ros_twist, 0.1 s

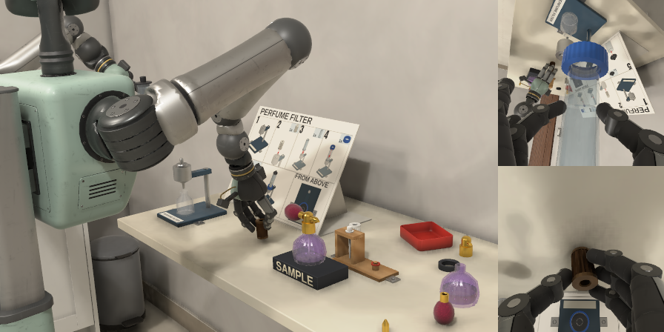R 518 -46 50, 35 2 -94, -6 100 0, 23, tips 0 -18 144, 23 15 145, 0 23 147, -23 15 145. L 484 387 306, 31 -68 -67, 91 42 0, 33, tips 0 26 144, 23 -80 145, 0 -24 146, -23 -78 145. Base. Camera -535 -1236 625, 63 73 -26, 75 -66 -5

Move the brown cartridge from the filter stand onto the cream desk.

right_twist: {linear: {x: 0.001, y: 0.000, z: -0.017}, angular: {x: 0.00, y: 0.00, z: 0.00}}
right_gripper: {position: 0.008}
right_thumb: {thumb_x: 0.000, thumb_y: 0.000, thumb_z: 0.000}
right_index: {index_x: 0.000, index_y: 0.000, index_z: 0.000}
right_middle: {middle_x: 0.000, middle_y: 0.000, middle_z: 0.000}
right_ring: {ring_x: 0.000, ring_y: 0.000, ring_z: 0.000}
left_twist: {linear: {x: 0.000, y: 0.000, z: 0.000}, angular: {x: 0.00, y: 0.00, z: 0.00}}
left_gripper: {position: 0.018}
left_thumb: {thumb_x: 0.000, thumb_y: 0.000, thumb_z: 0.000}
left_index: {index_x: 0.000, index_y: 0.000, index_z: 0.000}
left_middle: {middle_x: 0.000, middle_y: 0.000, middle_z: 0.000}
left_ring: {ring_x: 0.000, ring_y: 0.000, ring_z: 0.000}
cmd_vel: {linear: {x: 0.000, y: 0.000}, angular: {z: 0.00}}
